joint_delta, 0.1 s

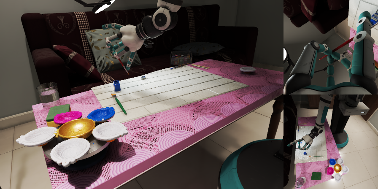R joints 59 58 102 0 -46 -95, 435 -621 184, 47 -78 -40, 83 55 -9, 3, tips 0 -8 133, 100 -32 140, 6 8 133, -7 9 134, -89 -29 145. Torso joints 554. Camera 719 95 303, -46 -80 -39, -85 52 -6

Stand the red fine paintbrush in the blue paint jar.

R499531469500456550497t500504497i500500500m497496496r504496496l500500500
